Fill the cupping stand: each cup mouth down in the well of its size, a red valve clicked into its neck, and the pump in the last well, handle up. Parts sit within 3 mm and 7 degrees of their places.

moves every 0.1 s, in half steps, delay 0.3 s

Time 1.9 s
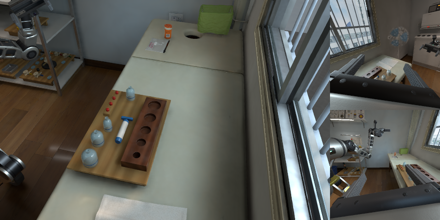C544 R360632351526507596594475476110e292674309 L392598460555507417420534450110e343663514

hold
B505500500
B516500500
B532500500
B546500500
B555500500
B558500500
B555500500
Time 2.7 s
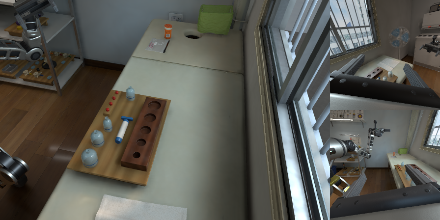C544 R371631346526507596594475476110e302674304 L403598456555507417420534450110e354663509

B546500500
B533500500
B517500500
hold
hold
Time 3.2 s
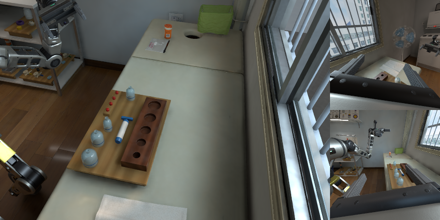C544 R395632335526507596594475476110e326674293 L427598444555507416420534451110e377663498

hold
hold
hold
hold
hold
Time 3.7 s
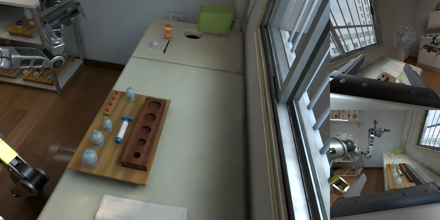C544 R396632335526507596594475476110e327674292 L428598444555507417420534450110e378663497

L504504495501500503500
L508510490502500507500e504498499
L512516483502500511500e510496495
L515520476503502516500e512494496
L518526468505502521500e514490497
L522534463506500525500e517488495
L525542460507498528500e520486492
L526548458510496531500e519486494
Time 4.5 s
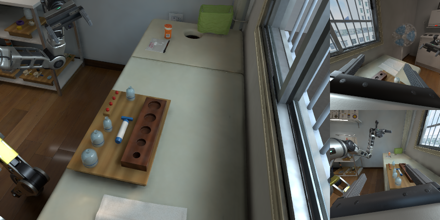C544 R396632335526507596594475476110e327674292 L430602439553514416416527452110e381662497

L524552456511494534500e521482495
L523558455512492536500e521482495
L524564458515488535500e521480495
L522568461518486534500e518478496
L519572466519484535500e519478494
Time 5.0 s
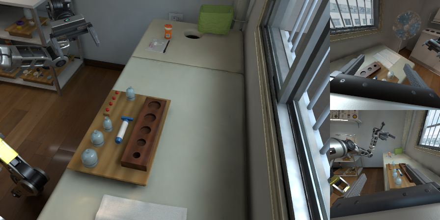C544 R396632335526507596594475476110e327674292 L438616427548538421414504450110e386658495

L518574474519480535500e519478494
L516576480521476531500e517478495
L515574488521474529500e513480498
L512572496523474525500e513478498
L511570504522472523500e511480498
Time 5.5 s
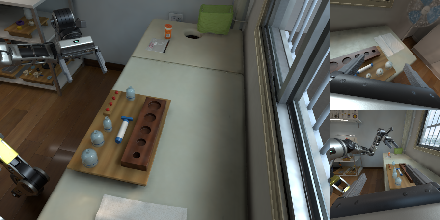C544 R396632335526507596594475476110e327674292 L443633419544563435423489437110e391652494

L509566510520472520500e509480499
L508560513520474516500e506480502
L507554517519474513500e506482500
L506548519517476511500e504488501
L505540521514478507500e504486499
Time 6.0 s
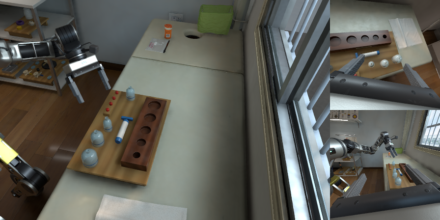C544 R396632335526507596594475476110e327674292 L446652419541582461444488418110e394646493

L504534518513480505500e504488499
L502526518511484504500e502492501
L502520513508488503500e503490499
L501512509506492502500
L501506504
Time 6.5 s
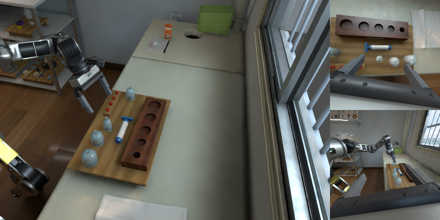C544 R396632335526507596594475476110e327674292 L447663424540590482463497407110e395643493

hold
hold
hold
L502516501500500500488
L503536499500500500462
L505558498
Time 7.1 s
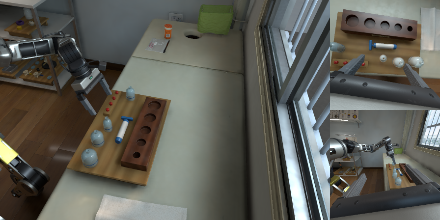C544 R396632335526507596594475476110e327674292 L447665426540591486468500405110e395642493

L507574498500500500485
L509584499
L509582499
L508568496
L507552498
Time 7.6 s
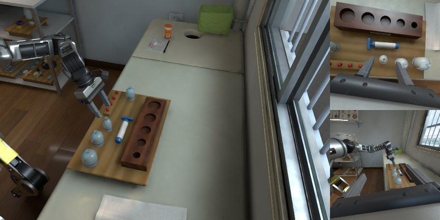C544 R396632335526507596594475476110e327674292 L449679426540591487468500405057e393646495

L505536498
L503526497
L503514499
hold
hold
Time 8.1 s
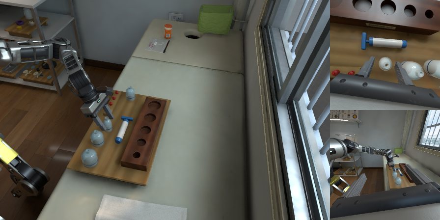C544 R396632335526507596594475476110e327674292 L450693425540591486468500405057e392650494

L500500500500500500468
hold
hold
hold
hold
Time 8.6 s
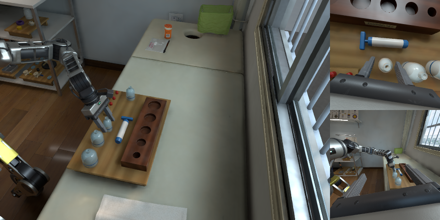C544 R396632335526507596594475476110e327674292 L451695425540591486468500405034e391650494

hold
L503482499
L508464495
L533452480
L558454463500498500500
L575462451500496500500
L581470446501494498500
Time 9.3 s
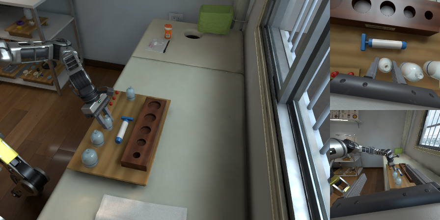C544 R396632335526507596594475476110e327674292 L452690424540591486468500405034e394650491

L585476446501494498500
L585482446
L580490450499496497500
L569498457499496497500
L549506469
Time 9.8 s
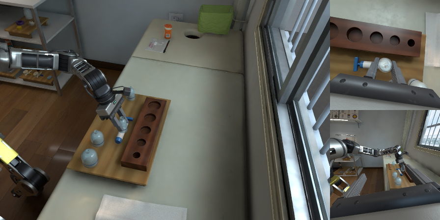C544 R396632335526507596594475476110e327674292 L473681411540591488471500404034e408652468

L530512481
L515512493
L507510498
L502506501
hold
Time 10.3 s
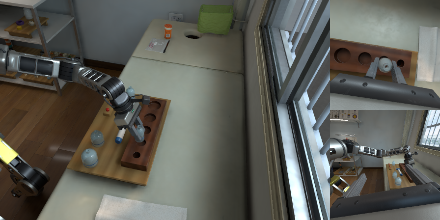C544 R396632335526507596594475476110e327674292 L486682402540591488473500404034e413651456

hold
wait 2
L500508500
L500516500
L500522500
L500524500
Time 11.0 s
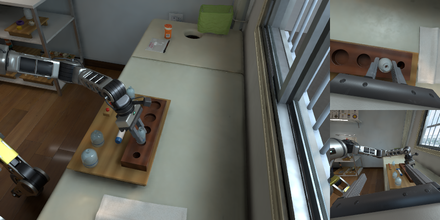C544 R396632335526507596594475476110e327674292 L487683402541591488473500404034e413651456

L500522500
L500518500
L500508500
hold
hold
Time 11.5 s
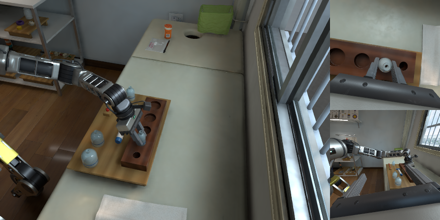C544 R396632335526507596594475476110e327674292 L487689402541591488473500404033e412653456

hold
L500500500500500500512
hold
hold
hold
hold
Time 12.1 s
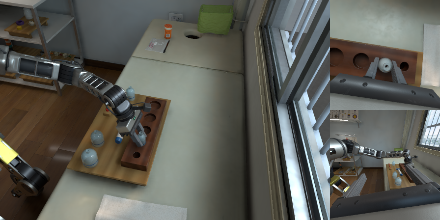C544 R396632335526507596594475476110e327674292 L487689402541591488473500404045e412653456

hold
L488490504
L473476505
L450464503500502500500
L431458496500504500504
L419460488500510500500
L413466477500514500513
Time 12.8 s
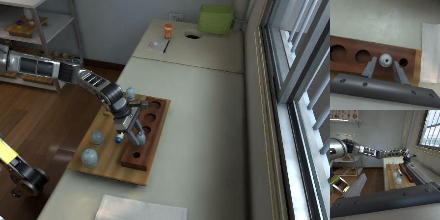C544 R396632335526507596594475476110e327674292 L481685403541590488472500404045e411653461

L408476467499518502500
L408482460500520500513
L408488454500520500500
L411494453502518501503
L419500458501516503500
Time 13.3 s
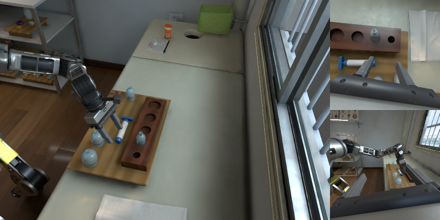C544 R396632335526507596594475476110e327674292 L458676396540590482460500408075e408654467

L434506465499512502500
L456512476
L474514484500504500500
L489514494
L496510499
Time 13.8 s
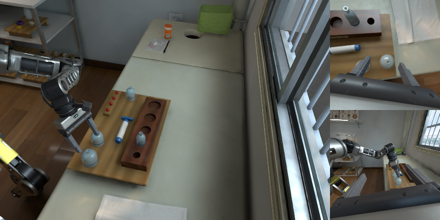C544 R396632335526507596594475476110e327674292 L439677386538590478450500414078e408656464

L500506500
L500502500
hold
hold
L505520498
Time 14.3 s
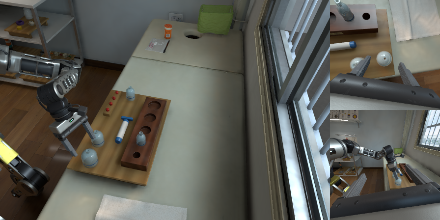C544 R396632335526507596594475476110e327674292 L438679386537590478449500414078e408658464

L511542493
L513558492
L513560494
L510550495
L506536496
L503518497
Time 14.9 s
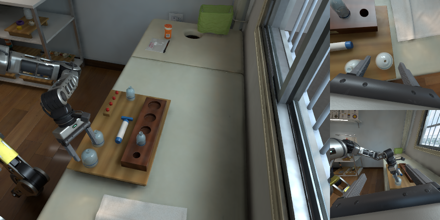C544 R396632335526507596594475476110e327674292 L440688385537590478449500414078e406661464

hold
hold
L498500499500500500468
hold
L500500500
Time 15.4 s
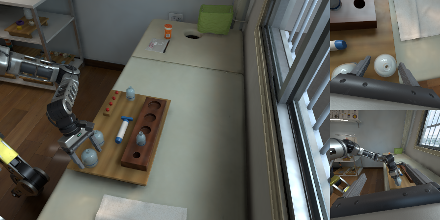C544 R396632335526507596594475476110e327674292 L441695384537590478449500414078e405663464

hold
hold
hold
L500478500500500500490
L504456506500498500500
L517438523500496500500
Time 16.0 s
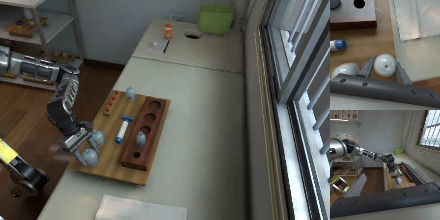C544 R396632335526507596594475476110e327674292 L441695384537590478449500414054e405663464

L534432542500494500500
L550438563500488500500
L561454577500482500500
L569470586500478500500
L571480587500476500500
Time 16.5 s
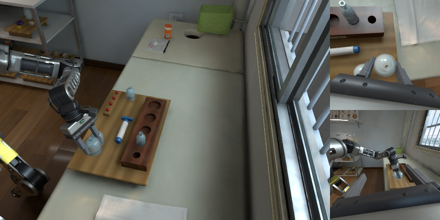C544 R396632335526507596594475476110e327674292 L448680392539590480453500412054e407656468

L570488589500474500500
L570492589500474500500
L570496589500474500500
L572498590501472498500
L571502592501472498500
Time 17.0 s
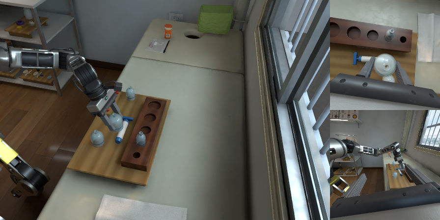C544 R396632335526507596594475476110e327674292 L466675416541590488474500404054e405650478

L569504591501474498500
L570506589500476500500
L569510586500478500500
L563518580501480498500
L553524570503484499500
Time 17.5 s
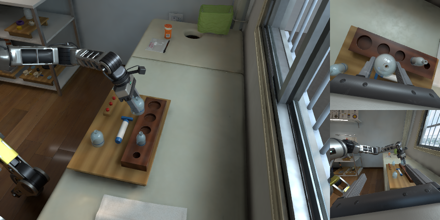C544 R396632335526507596594475476110e327674292 L485675440543590498498499400054e405647480

L538526548
L523526525501498498500
L509520510
L503512503
L500506500
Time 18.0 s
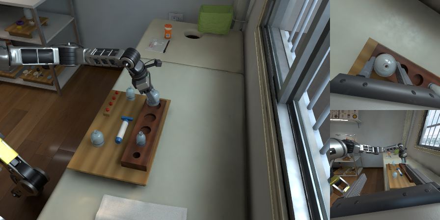C544 R396632335526507596594475476110e327674292 L497681455543590504509500400054e407646477

hold
hold
hold
L501506498
L501514498
L499522497
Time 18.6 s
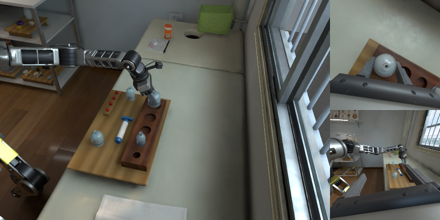C544 R396632335526507596594475476110e327674292 L497683456543590504509500400054e406647477

L498524499
L500522500
L500518500
L500508500
hold
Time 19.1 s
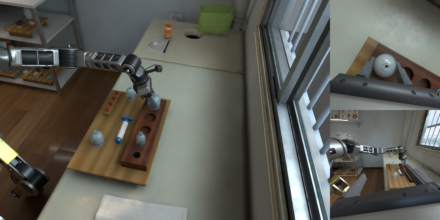C544 R396632335526507596594475476110e327674292 L497688456543590504509500400054e406649477

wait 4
L497500501
hold
hold
L500500500499500502512
hold
